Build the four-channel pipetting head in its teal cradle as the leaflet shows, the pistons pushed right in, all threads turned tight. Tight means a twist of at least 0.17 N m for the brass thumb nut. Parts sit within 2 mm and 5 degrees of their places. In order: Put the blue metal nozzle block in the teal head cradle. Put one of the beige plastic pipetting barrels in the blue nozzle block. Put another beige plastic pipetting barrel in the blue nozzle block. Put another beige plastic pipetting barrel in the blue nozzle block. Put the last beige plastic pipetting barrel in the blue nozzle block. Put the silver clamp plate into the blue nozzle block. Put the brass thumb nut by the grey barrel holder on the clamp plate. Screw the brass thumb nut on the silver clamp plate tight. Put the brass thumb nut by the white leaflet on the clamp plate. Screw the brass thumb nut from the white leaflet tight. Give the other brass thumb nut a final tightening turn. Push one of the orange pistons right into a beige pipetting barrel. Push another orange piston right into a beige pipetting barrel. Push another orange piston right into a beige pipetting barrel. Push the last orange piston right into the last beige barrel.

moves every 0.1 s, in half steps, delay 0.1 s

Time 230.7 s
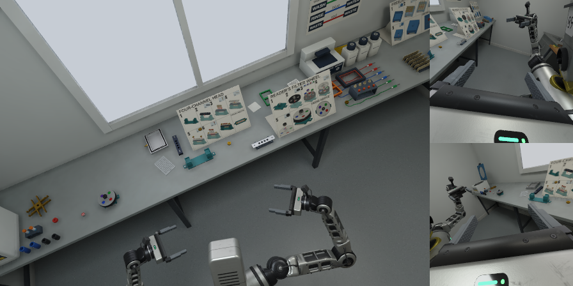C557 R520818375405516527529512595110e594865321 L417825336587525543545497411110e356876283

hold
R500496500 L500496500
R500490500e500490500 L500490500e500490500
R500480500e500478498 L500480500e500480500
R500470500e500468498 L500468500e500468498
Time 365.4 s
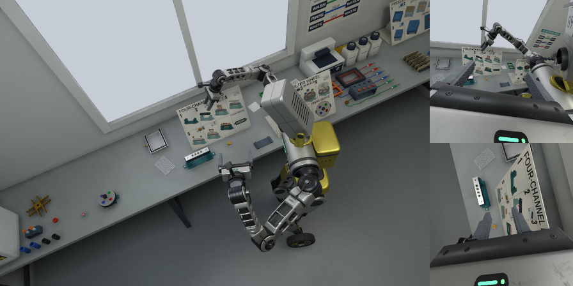C557 R443830526454587484466500594044e529811563 L484770409498525597600497503110e506821332

B478501443
R502500502 B476501437
R502500502 B475502431
L500500500 B473502426
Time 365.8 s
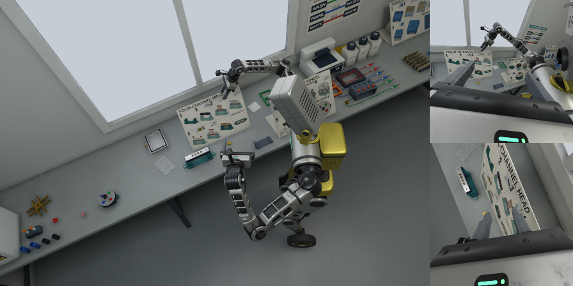C557 R469830546452587491482500598044e560811567 L490770424514525596599497486110e498821344

B471502423
B470502420
B469502418
R500500500 L500500500 B469503418
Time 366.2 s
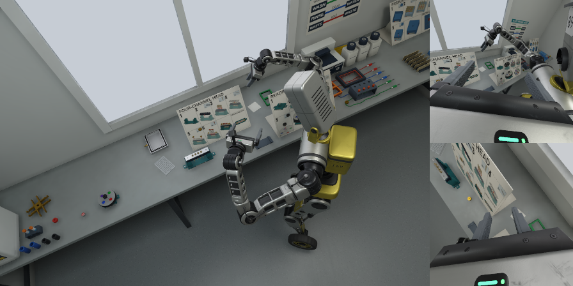C557 R509830566451587503505500600044e602811565 L501770442535525590593497464110e491821362

B470503419
B471502421
B472502424
B473502428
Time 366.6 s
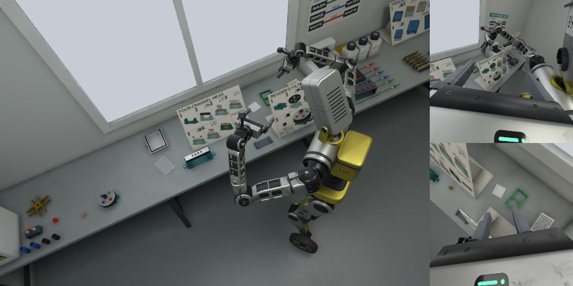C557 R555830576453587514529500596044e646811553 L518770458556525579582497443110e488821383

B475502433
B477501439
R498500500 B480501446
L498500498 B483501454
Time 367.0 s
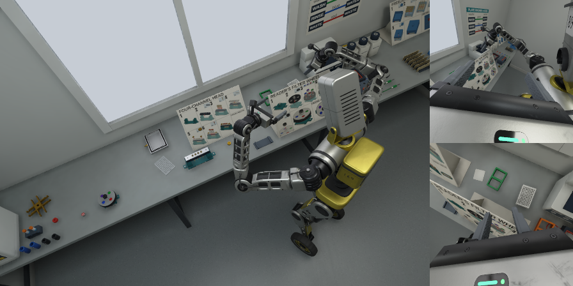C557 R591830575456587523546500589044e678811534 L532770466570525567570497429110e490821400

B486500463
B490500472
R498500500 B493500481
R496500501 B496500490
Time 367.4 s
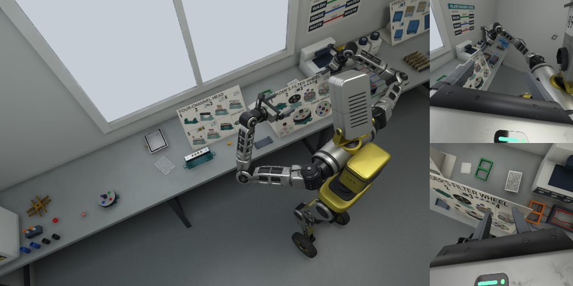C557 R617830571460587529558500581044e695811521 L544770471578525557559497420110e492821409

hold
R498500500
hold
hold
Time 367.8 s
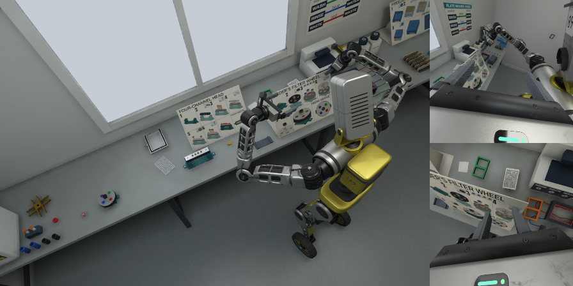C557 R620830570461587529559500580044e697811519 L545770472579525556558497419110e493821411

L500500498
hold
hold
R502504500500498500500
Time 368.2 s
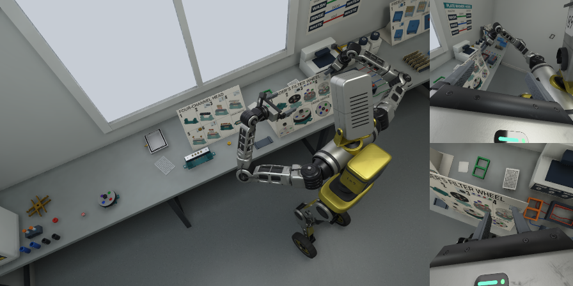C557 R620830570461587529560500580044e697811519 L545770471579525556558497419110e493821410

R512518498497490496500
R525536493496478493492
R534548489494470491500
R540552486494468489500
